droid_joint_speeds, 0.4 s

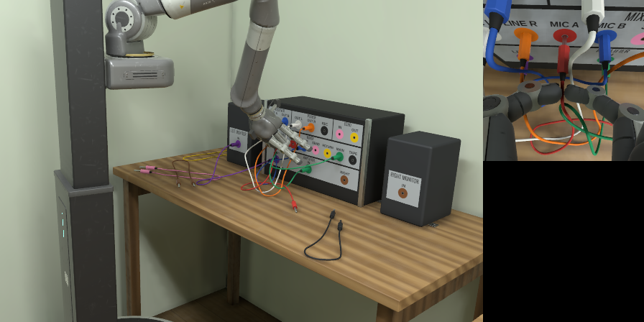R joints 42 66 32 128 9 -45 58, 585 4 146, 63 18 -75, 22 -97 -5, 2, tips 0 -14 158, 30 125 157, 0 11 160, -30 124 157. Torso joints 988. Camera -419 -1528 599, 47 84 -27, 88 -48 3

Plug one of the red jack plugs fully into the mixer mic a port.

[-0.03, 0.00, 0.00, -0.05, 0.01, 0.04, -0.01, 1.00, 0.000, 0.001, -0.001, 0.000, 0.000, 0.000, 0.000, -0.010, -0.003, 0.000, 0.000, 0.000, 0.000]
